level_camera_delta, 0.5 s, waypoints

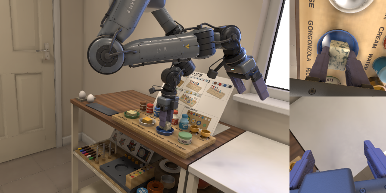R 370 158 717, 61 79 9, 25 -9 -96, 94. L 127 382 938, 0 100 0, 72 0 69, 32. Base. Camera 453, 2 27 96, 100 -9 0

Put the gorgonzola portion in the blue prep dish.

R500500500 L500523500500500500495
